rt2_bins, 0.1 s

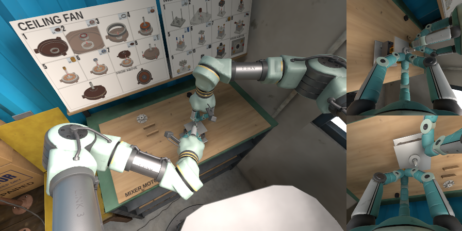R 526 -43 137, -1 0 -100, 48 88 0, 0, tips 0 -8 145, 8 4 146, -4 3 144. L 460 1 138, 77 -40 -50, 44 -23 87, 0, tips 0 10 146, 8 -1 146, -6 -1 145. Base. Camera 186 145 683, 56 -13 -82, -24 -97 -1

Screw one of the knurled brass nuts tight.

0 128 128 128 128 128 128 255 128 128 128 128 128 128 127 129 129 128 128 128 128 128 128 255 128 128 128 128 128 128 128 128 128 128 128 128
